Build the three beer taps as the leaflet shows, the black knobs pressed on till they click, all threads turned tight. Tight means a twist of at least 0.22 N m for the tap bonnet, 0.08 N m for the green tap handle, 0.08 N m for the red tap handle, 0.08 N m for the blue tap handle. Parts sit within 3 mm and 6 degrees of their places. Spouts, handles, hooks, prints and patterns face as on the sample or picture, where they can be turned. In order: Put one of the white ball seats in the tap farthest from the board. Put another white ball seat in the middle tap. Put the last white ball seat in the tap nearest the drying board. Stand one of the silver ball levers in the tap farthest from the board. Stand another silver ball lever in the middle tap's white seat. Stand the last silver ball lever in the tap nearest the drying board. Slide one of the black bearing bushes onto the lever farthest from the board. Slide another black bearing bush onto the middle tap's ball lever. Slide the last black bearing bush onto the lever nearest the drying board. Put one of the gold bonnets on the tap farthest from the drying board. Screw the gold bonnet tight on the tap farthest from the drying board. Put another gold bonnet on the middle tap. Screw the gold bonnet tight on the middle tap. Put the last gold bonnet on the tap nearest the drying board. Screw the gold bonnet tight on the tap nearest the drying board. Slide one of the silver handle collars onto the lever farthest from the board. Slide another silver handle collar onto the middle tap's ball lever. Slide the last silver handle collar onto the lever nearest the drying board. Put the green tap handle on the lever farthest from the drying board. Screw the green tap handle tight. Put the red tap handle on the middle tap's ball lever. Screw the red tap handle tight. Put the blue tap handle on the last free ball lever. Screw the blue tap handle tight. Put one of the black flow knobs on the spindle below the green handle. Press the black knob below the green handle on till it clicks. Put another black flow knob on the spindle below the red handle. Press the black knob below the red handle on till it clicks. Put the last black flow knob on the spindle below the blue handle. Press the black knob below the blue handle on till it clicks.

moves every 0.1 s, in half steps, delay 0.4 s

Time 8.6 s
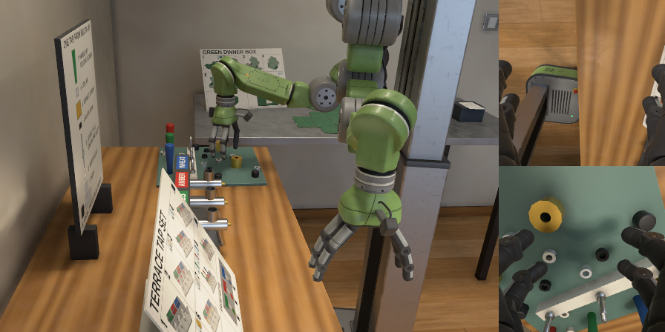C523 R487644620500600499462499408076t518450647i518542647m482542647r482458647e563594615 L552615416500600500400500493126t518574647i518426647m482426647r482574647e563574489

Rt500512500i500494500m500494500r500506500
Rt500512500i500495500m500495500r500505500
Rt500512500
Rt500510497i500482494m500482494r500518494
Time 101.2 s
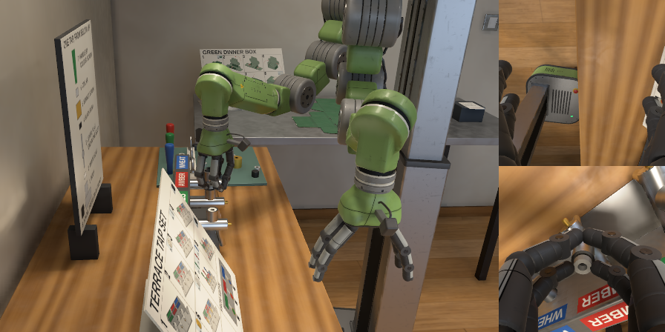C523 R486627519502600505452505413000t518495646i518508646m482516646r482484646e535582572 L552615416500600500400500493126t518574647i518426647m482426647r482574647e563575489

R502502503t500503499
hold
R501500502
R501502502
R502502503t500502499
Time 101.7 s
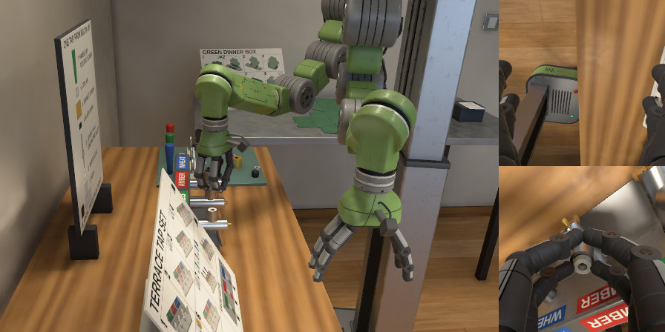C523 R486628519502600505452505413000t518495646i518508646m482516646r482484646e536583572 L552615416500600500400500493126t518574647i518426647m482426647r482574647e563575489

hold
hold
R501498502500500497500
R501496502499500493500
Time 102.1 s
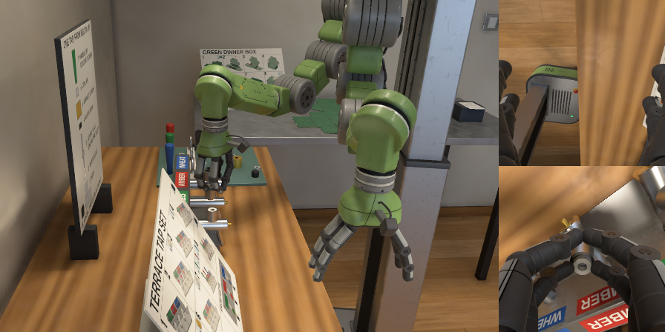C523 R486629519502600505452505413000t518495646i518508646m482516646r482484646e535583572 L552615416500600500400500493126t518574647i518426647m482426647r482574647e563575489

R500494503497500487500
R500494503496500485500
R500494503496500485500
R500496503496500488500
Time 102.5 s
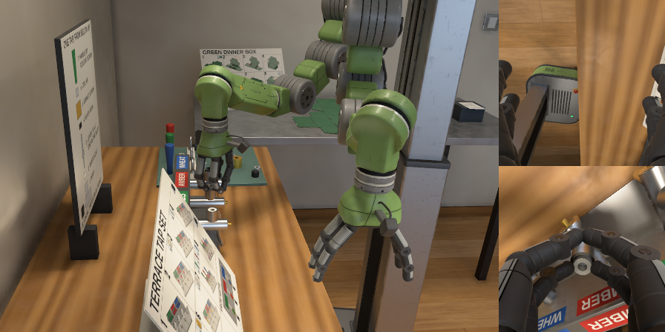C523 R486628519505600505452506413000t518495646i518508646m482516646r482484646e535582572 L552615416500600500400500493126t518574647i518426647m482426647r482574647e563575489

R500496503497500492500
R502496503
hold
hold
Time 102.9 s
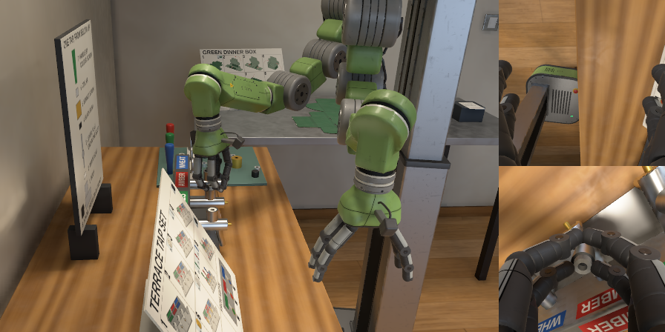C523 R486628519514599502453509412000t518495646i518508646m482516646r482484646e531579572 L552615416500600500400500493126t518574647i518426647m482426647r482574647e563575489

hold
R502500503
hold
hold
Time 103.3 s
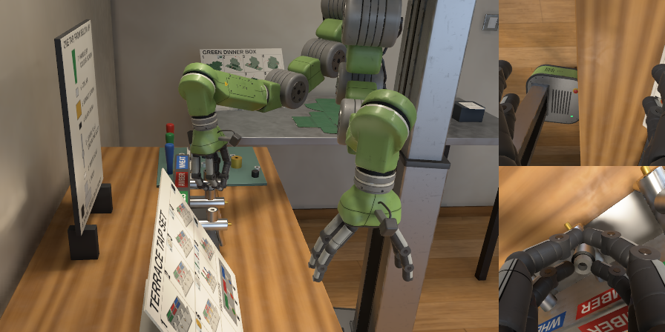C523 R486627519517599501453509412000t518495646i518508646m482516646r482484646e530579572 L552615416500600500400500493126t518574647i518426647m482426647r482574647e563575489

R502502503
hold
R503502500
hold
R502502503
hold
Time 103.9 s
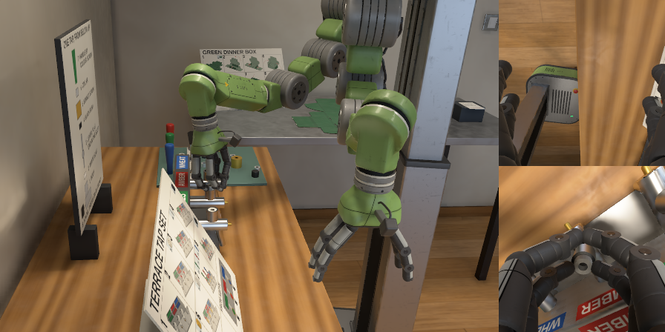C523 R486628519516599501453509412000t518495646i518508646m482516646r482484646e530579572 L552615416500600500400500493126t518574647i518426647m482426647r482574647e563575489

hold
R505502503498500501500
R505502503497500505500
R505502503497500505500
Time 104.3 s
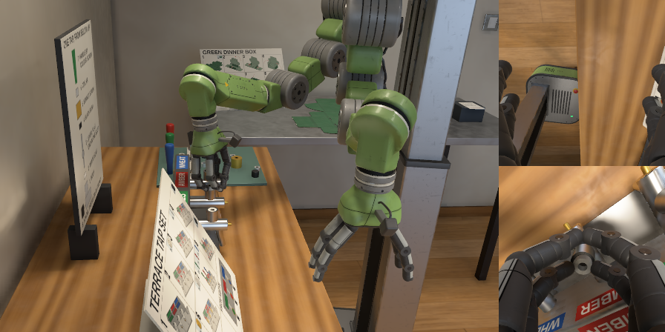C523 R486628519516599501453509412000t518495646i518508646m482516646r482484646e530579572 L552615416500600500400500493126t518574647i518426647m482426647r482574647e563575489

R507502505497500505500
R505502503498500504500
hold
hold
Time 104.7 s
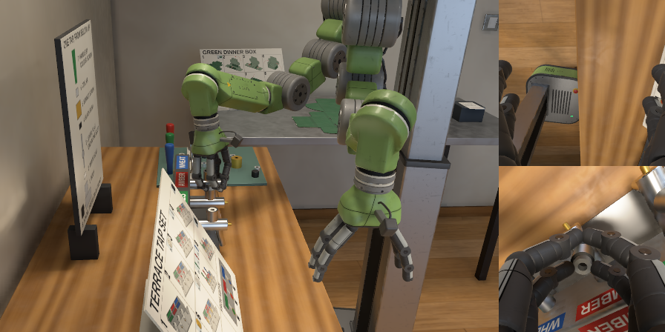C523 R486628519513599499453506412000t518495646i518508646m482516646r482484646e532581573 L552615416500600500400500493126t518574647i518426647m482426647r482574647e563575489

Rt500502499i500497499r500503499
Rt500496500i500503499m500499500r500501499
Rt500488500i500510500m500503501r500496500
Rt500485500i500513500m500505501r500494500
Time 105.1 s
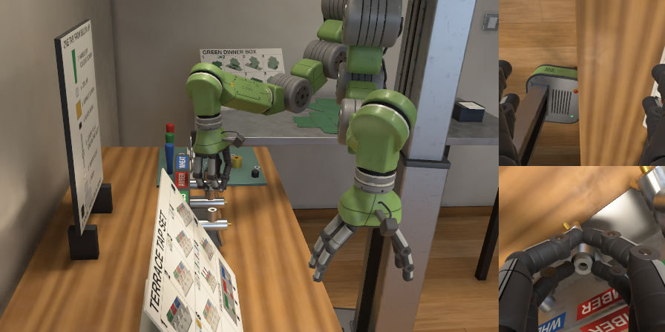C523 R486628519511599498452504412000t518495646i518508646m482516646r482485646e533582574 L552615416500600500400500493126t518574647i518426647m482426647r482574647e563575489

Ri500512501m500506501
Rm500506501
hold
Ri500501500m500501500
